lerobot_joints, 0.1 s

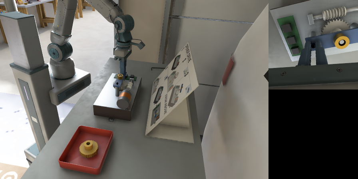R joints 79 15 -17 102 5 64 160, 53 -462 136, 0 0 -100, -98 -21 0, 9. Torso joints 432. Base. Camera -649 -911 573, 73 40 -55, 50 -86 5
{"j1.pos": 78.8, "j2.pos": 15.3, "j3.pos": -16.7, "j4.pos": 101.7, "j5.pos": 5.4, "j6.pos": 63.9, "j7.pos": 160.4, "grip.pos": 8, "t1.pos": 431.7, "forward.pos": 0.0, "left.pos": 0.0, "turn_left.pos": 0.0}

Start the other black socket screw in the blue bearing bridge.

{"j1.pos": 80.0, "j2.pos": 15.1, "j3.pos": -15.1, "j4.pos": 101.8, "j5.pos": 4.8, "j6.pos": 63.8, "j7.pos": 148.5, "grip.pos": 17, "t1.pos": 431.7, "forward.pos": 0.0, "left.pos": -0.1, "turn_left.pos": 0.0}
